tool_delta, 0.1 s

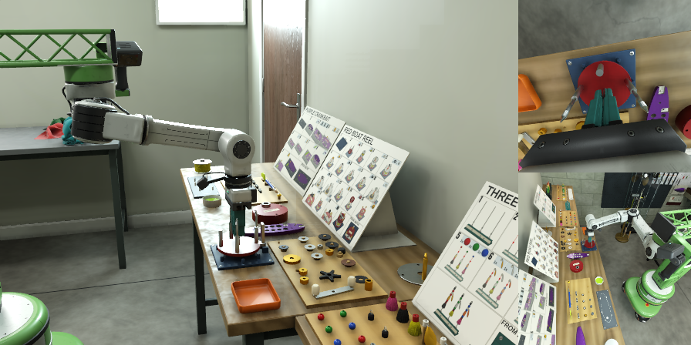R -57 492 1186, 0 100 0, -26 0 97, 5. Base. Camera 564, 0 27 96, 100 1 0

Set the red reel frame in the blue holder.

R500500505500500500495 B500500500
